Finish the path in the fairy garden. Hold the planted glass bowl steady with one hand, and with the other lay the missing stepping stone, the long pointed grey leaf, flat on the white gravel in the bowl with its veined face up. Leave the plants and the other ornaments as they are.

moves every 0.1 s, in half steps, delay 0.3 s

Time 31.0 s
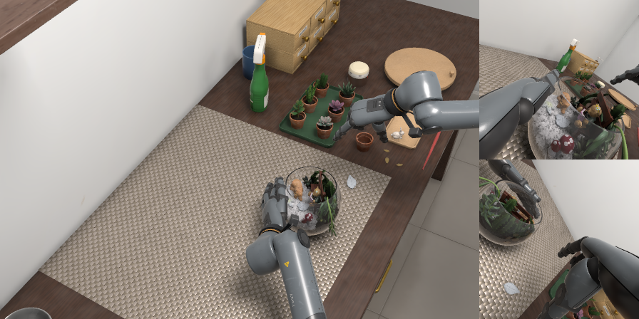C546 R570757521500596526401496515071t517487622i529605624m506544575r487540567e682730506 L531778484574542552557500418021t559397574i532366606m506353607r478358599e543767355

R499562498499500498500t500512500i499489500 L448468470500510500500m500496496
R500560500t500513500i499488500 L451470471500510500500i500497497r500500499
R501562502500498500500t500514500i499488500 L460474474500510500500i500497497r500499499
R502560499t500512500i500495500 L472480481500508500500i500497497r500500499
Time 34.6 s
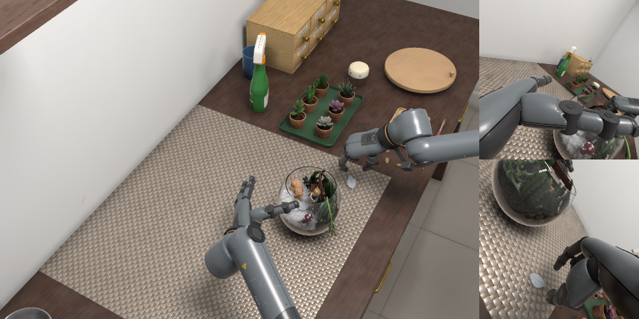C546 R570785521500597526401496514021t517521624i526572625m506543575r487540567e684742504 L516769474579542544548501412096t591521591i533360600m506347602r478356597e539760356

Lt490503505
Lt490504505
Lt490506503
Lt490504504
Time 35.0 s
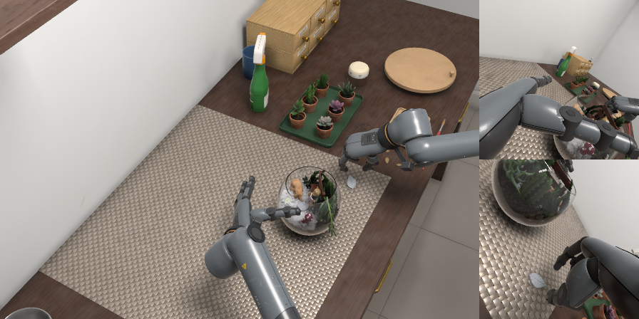C546 R570785521500597526401496514021t517521624i526572625m506543575r487540567e684742504 L516769474579542544548501412096t581524598i533360600m506347602r478356597e539760356

Lt489506502
Lt489508501
Lt489507500
Lt489505501
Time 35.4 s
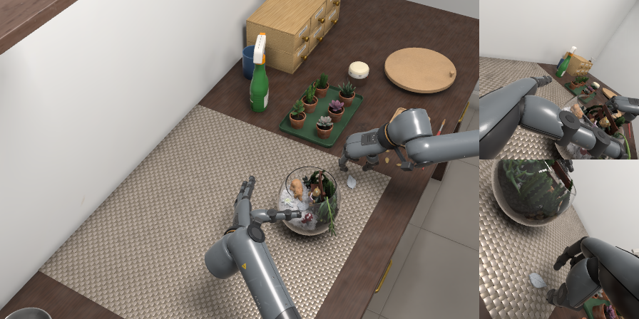C546 R570785521500597526401496514021t517521624i526572625m506543575r487540567e684742504 L516769474579542544548501412096t569524606i533360600m506347602r478356597e539760356

Lt489506500
Lt489502502
Lt489501502
Lt489501502
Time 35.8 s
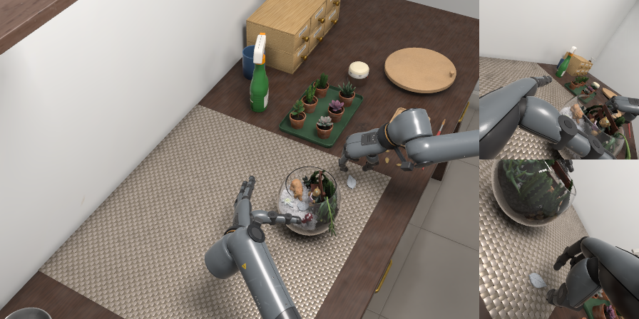C546 R570785521500597526401496514021t517521624i526572625m506543575r487540567e684742504 L516769474579542544548501412096t555531608i533360600m506347602r478356597e539760356

Lt489500502
Lt489500502
Lt489500502i500497496
Lt489499501
